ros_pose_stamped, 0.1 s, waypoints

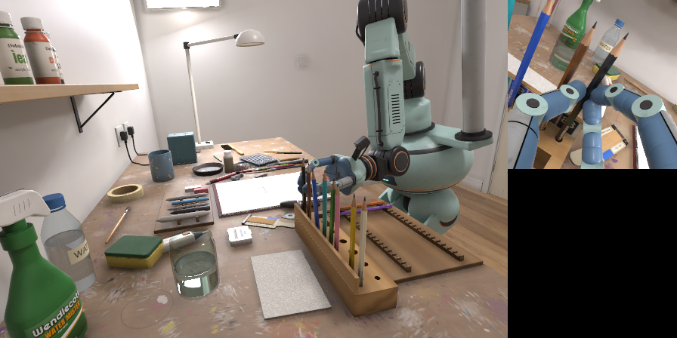R 472 379 107, 96 28 -2, 28 -96 -2, 4, tips 0 -15 150, 7 3 146, -6 3 146. Base. Camera 669 903 328, -16 -94 -30, -98 19 -7
pose: {position: {x: 0.4723, y: 0.3786, z: 0.1075}, orientation: {x: -0.707, y: -0.096, z: -0.693, w: 0.105}}
gripper: {position: 0.0035}
thumb: {thumb_x: 0.0000, thumb_y: -0.0150, thumb_z: 0.1497}
index: {index_x: 0.0065, index_y: 0.0032, index_z: 0.1458}
middle: {middle_x: -0.0062, middle_y: 0.0032, middle_z: 0.1460}
base: {forward: 0.0000, left: 0.0000, turn_left: 0.000}

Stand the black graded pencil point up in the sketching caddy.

pose: {position: {x: 0.4723, y: 0.3785, z: 0.1076}, orientation: {x: -0.707, y: -0.096, z: -0.693, w: 0.105}}
gripper: {position: 0.0000}
thumb: {thumb_x: 0.0000, thumb_y: -0.0056, thumb_z: 0.1460}
index: {index_x: 0.0008, index_y: -0.0026, index_z: 0.1416}
middle: {middle_x: 0.0004, middle_y: -0.0037, middle_z: 0.1414}
base: {forward: 0.0004, left: 0.0000, turn_left: 0.000}
